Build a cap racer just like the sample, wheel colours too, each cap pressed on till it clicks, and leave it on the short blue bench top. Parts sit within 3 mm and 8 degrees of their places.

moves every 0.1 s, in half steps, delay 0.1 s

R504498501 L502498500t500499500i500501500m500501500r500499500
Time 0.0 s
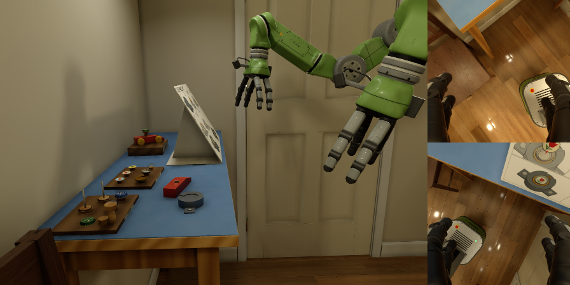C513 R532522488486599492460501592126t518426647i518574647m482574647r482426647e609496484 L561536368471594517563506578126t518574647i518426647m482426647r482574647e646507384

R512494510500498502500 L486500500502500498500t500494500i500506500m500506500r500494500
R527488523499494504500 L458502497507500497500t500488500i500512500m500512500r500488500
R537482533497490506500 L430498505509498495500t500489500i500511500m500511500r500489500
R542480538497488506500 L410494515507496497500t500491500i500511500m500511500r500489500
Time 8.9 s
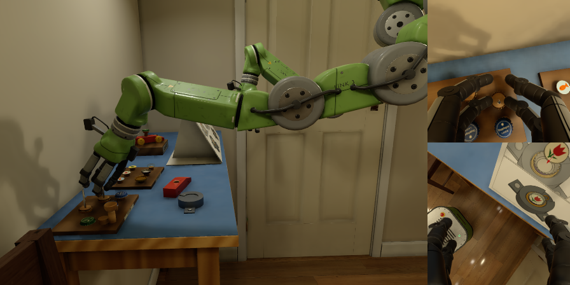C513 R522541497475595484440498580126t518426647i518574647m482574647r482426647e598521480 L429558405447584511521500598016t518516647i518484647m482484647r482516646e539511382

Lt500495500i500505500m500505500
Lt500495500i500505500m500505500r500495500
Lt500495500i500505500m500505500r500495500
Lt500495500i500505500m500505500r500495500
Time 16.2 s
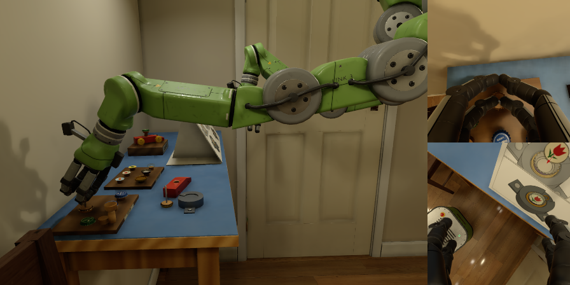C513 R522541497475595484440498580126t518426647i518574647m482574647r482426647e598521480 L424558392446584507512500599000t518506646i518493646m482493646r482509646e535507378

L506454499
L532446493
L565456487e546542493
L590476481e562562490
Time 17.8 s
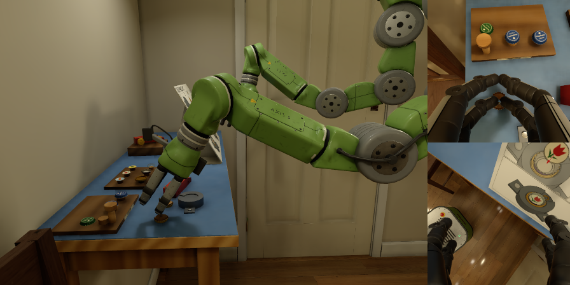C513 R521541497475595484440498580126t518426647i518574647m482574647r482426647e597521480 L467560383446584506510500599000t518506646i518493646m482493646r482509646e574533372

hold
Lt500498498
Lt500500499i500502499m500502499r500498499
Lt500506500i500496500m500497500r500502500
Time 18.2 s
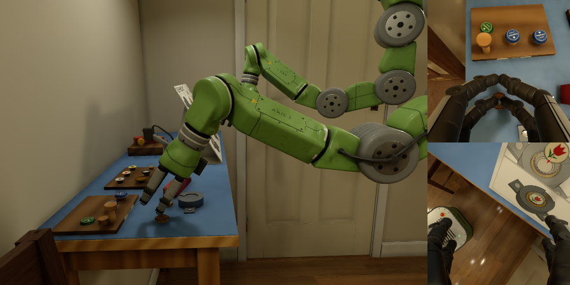C513 R522541497475595484440498580126t518426647i518574647m482574647r482426647e597521480 L467560383446584506510500599000t518506646i518493646m482493646r482509646e574533372

Lt500510500i500491500m500492500r500506500
Li500490500m500492500r500506500
Li500493501
hold
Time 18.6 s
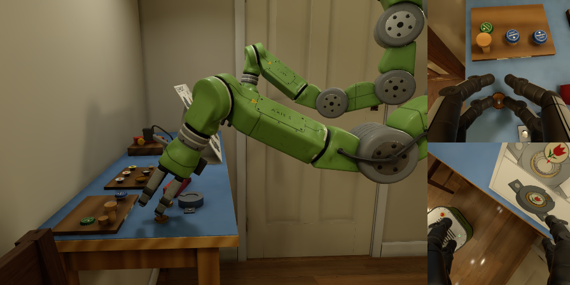C513 R522541497475595484440498580126t518426647i518574647m482574647r482426647e597521480 L467560383446584506510500599015t518516646i518485646m482486646r482515646e574533372

Li500500501
Lt500500501i500501500
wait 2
L500474500
L502448502500500498500t500502500i500497500m500497501r500503501
L503436517499502496500t500508500i500491500m500492501r500508501
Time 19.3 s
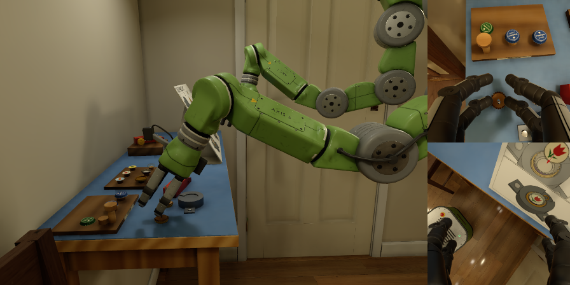C513 R522541497475595484440498580126t518426647i518574647m482574647r482426647e597521480 L467558383446584506510500599016t518516647i518484647m482484646r482516646e573533372

L505440533499506494500t500513500i500486500m500487500r500514500
L506458552499506492500t500516500i500483500m500483500r500517500
L509482566500506490500t500517500i500482500m500482500r500518500
L510496575498506489500t500517500i500482500m500481500r500518500
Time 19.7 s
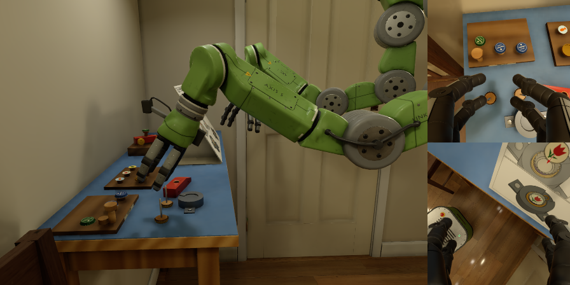C513 R522541497475595484440498580126t518426647i518574647m482574647r482426647e597521480 L468547391450587507514500599048t518532647i518468647m482469647r482531647e567526376

L510500575497506491500t500517500i500482500m500482500r500518500
L510500573499506492500t500517499i500482499m500482499r500518499e483488532
L510500573499506492500t500518499i500482499m500482499r500518499e481488531
L510498573499506492500t500517500i500482500m500482500r500519500e478484533
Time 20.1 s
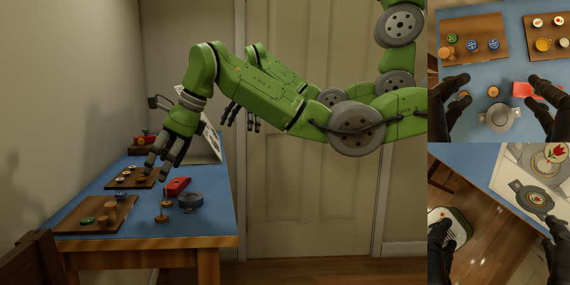C513 R522541497475595484440498580126t518426647i518574647m482574647r482426647e597521480 L470547407457590507518501598092t518554647i518446647m482446647r482553647e564523382

L510498573499506492500t500515501i500483500m500482500r500518500
L510506571499506492500m500489500
L508512564499506492500t500505500
L506522539501504494500t500502499i500499500
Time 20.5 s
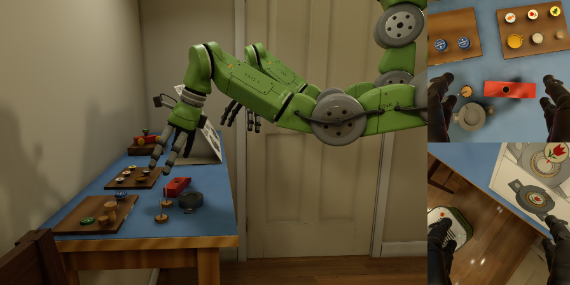C513 R522541497475595484440498580126t518426647i518574647m482574647r482426647e597521480 L472548423463592508522501597126t518572647i518427647m482426647r482574647e560519389

L504530513
L502522500502502500500
hold
hold
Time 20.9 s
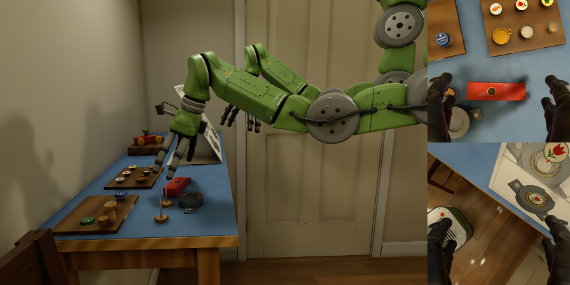C513 R522541498475595484440498580126t518426647i518574647m482574647r482426647e597521480 L472553427465593509524500597126t518574647i518426647m482426647r482574647e561520390

L502498498500500500500
L500502498500500498500
L494516501499500494500
L488530502497500491500
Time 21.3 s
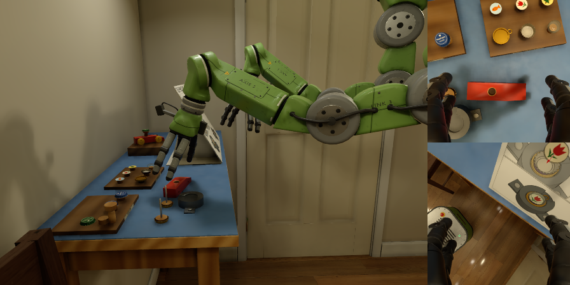C513 R522541498475595484440498580126t518426647i518574647m482574647r482426647e597521480 L472554427466594509524500597126t518574647i518426647m482426647r482574647e559519390

L486538502497500491500
L488538500499500494500
L492532501
L496526499500500500500t500497500i500503500m500503500r500497500
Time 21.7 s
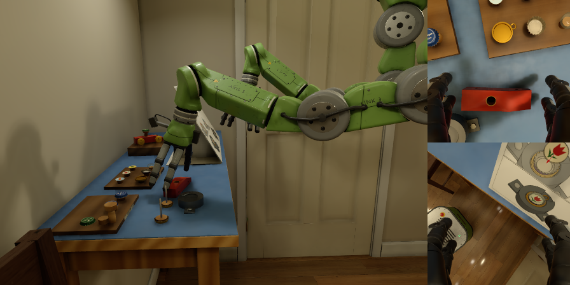C513 R522541498475595484440498580126t518426647i518574647m482574647r482426647e597521480 L469561427471596507524500597126t518574647i518426647m482426647r482574647e556518391

L500516498t500491500i500508500m500508500r500491500
Lt500491501i500507501r500492501
L502500500t500490503i500515504m500515504r500485504
Lt500502499i500501499m500500499r500500499
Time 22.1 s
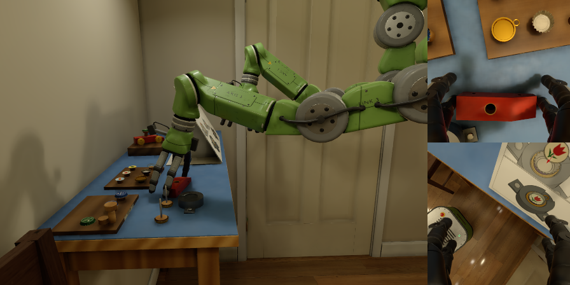C513 R522541497475595484440498580126t518426647i518574647m482574647r482426647e597521480 L468565427472596507524500597115t518565647i518434647m482434647r482566647e556519391

Lt500501498i500500498m500498499r500503498
Lt500501498i500498497m500497499r500504498
Lt500496500i500502500m500504501r500496501
Lt500481503i500527502m500530503r500470503
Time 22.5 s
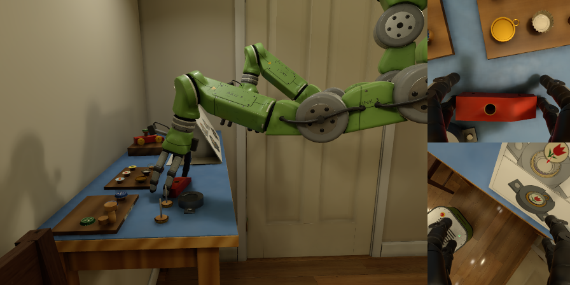C513 R522541497475595484440498580126t518426647i518574647m482574647r482426647e597521480 L468565427472596507524500597111t518564646i518437647m482432647r482568646e556519391

Lt500467501i500548498m500552499r500448499
Lt500469499i500547494m500554496r500446496
Lt500517498i500477498m500502499r500498499
Lm500502499
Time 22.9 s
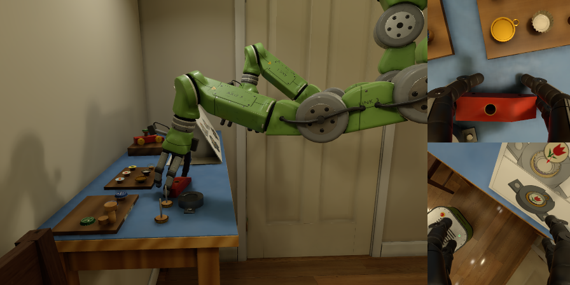C513 R522541497475595484440498580126t518426647i518574647m482574647r482426647e597521480 L468565427471596507524500597039t518534648i518478646m482436647r482564647e556519391

Li500462500m500503499r500497499
Lm500505500
Lr500495501
L501496496m500506501r500494501
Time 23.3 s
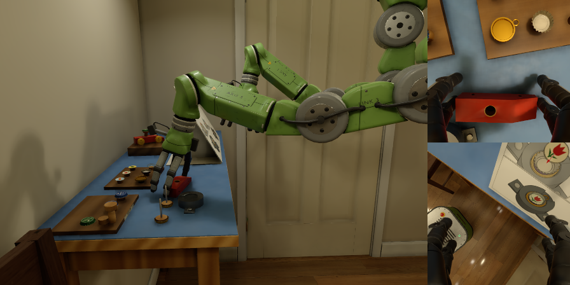C513 R522541497475595484440498580126t518426647i518574647m482574647r482426647e597521480 L468565427471596507524500597107t518562647i518439647m482435645r482566645e556519391

Lm500507502r500493502
Lr500492502
Lm500508502
Lr500491502
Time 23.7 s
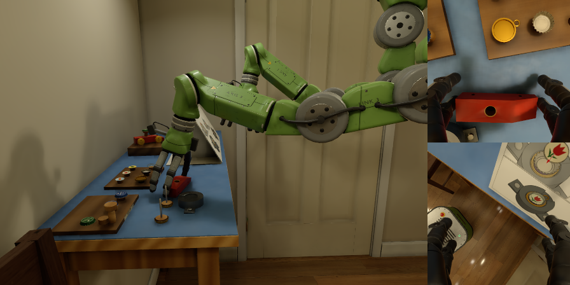C513 R522541497475595484440498580126t518426647i518574647m482574647r482426647e597521480 L468565427471596507524500597108t518562647i518438647m482435646r482565646e556519391

Lm500509502r500491502
Lm500510502r500490502
hold
Lm500511502r500489502
hold
Lm500512503r500488503
Lm500513503
Lr500487503
Lm500514502
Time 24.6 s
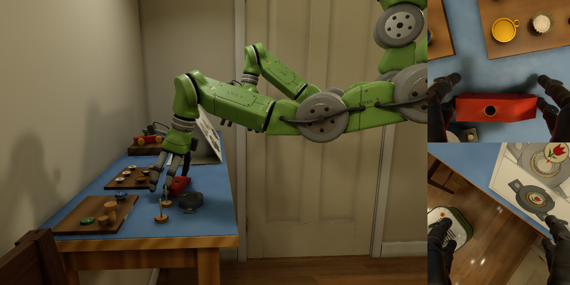C513 R522541497475595484440498580126t518426647i518574647m482574647r482426647e597521480 L468565427471596507524500597108t518562647i518438647m482435646r482565646e556519391

Lr500486502
Lm500514502r500485502
Lm500515502
Lr500484502
Lm500516502
Lr500484502
Lm500517502r500483502
hold
Lm500518502r500482502
hold
Lm500519502r500481502
hold
Lm500520502r500480502
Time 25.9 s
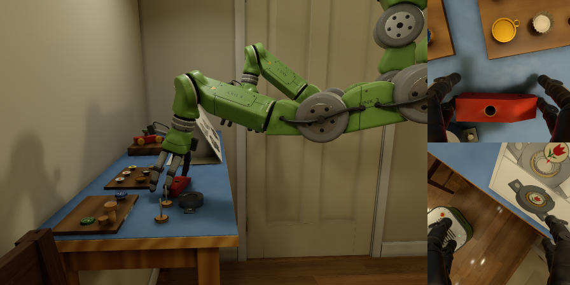C513 R522541497475595484440498580126t518426647i518574647m482574647r482426647e597521480 L468565427471596507524500597108t518562647i518438647m482436646r482564646e556519391

hold
Lm500521502
Lr500479502
hold
Lm500522503r500478503
hold
Lr500477503
Lm500523503
Lm500524502r500476502
hold
Lr500475502
Lm500525502
hold
Lm500526502r500474502
L504494499501502504500
L506488499502502512500m500527502
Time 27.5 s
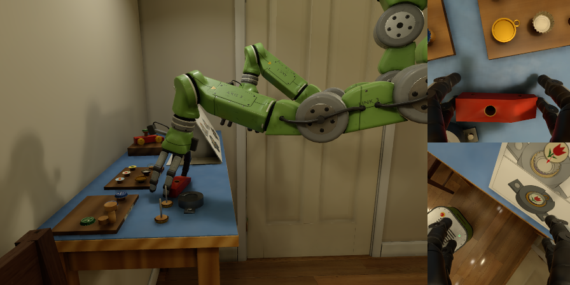C513 R522541497475595484440498580126t518426647i518574647m482574647r482426647e597521480 L468565427471595507524500597108t518562647i518438647m482436646r482564646e556519391

L508486501505500521500r500473502
L507488505507500530500
L509490508509500534500m500528502r500472502
L509492508508500536500
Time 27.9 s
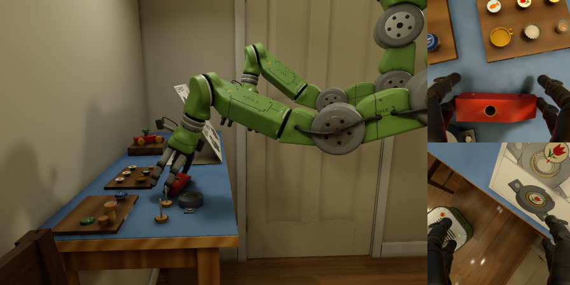C513 R522541497475595483440498580126t518426647i518574647m482574647r482426647e597521480 L469562428452587512525500597108t518562647i518438647m482436646r482564646e566527388

L507494509510500536500m500529502
L507494509510500536500r500471502
L509492508508500536500
L509494508508500538500m500530502r500470502
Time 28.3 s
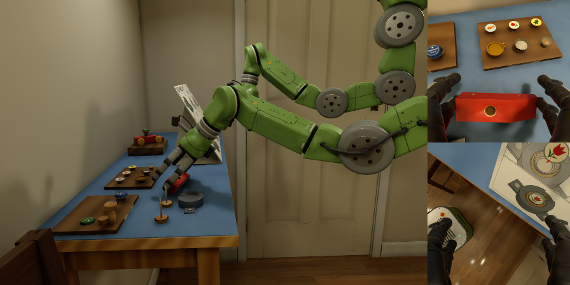C513 R522541497475595483440498580126t518426647i518574647m482574647r482426647e597521480 L470560431431571517525500597108t518562647i518438647m482436646r482564646e578536384

L509494510510500538500
L507494509510500536500m500531502
L507494509510500536500r500469502
L507496507508500536500
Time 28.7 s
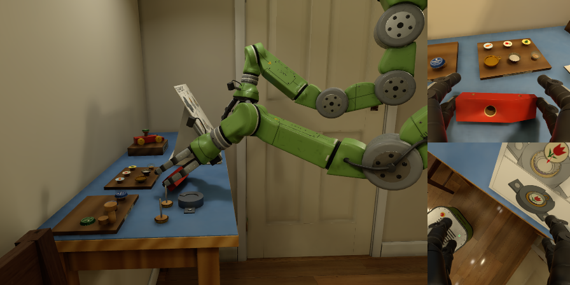C513 R522541497475595484440498580126t518426647i518574647m482574647r482426647e597521480 L470558433415549521525500597108t518562647i518438647m482436646r482564646e588542379

L505500505507500532500m500532502r500468502
L506506503506500523500
L506510501506500515500
L510510500m500533502r500467502
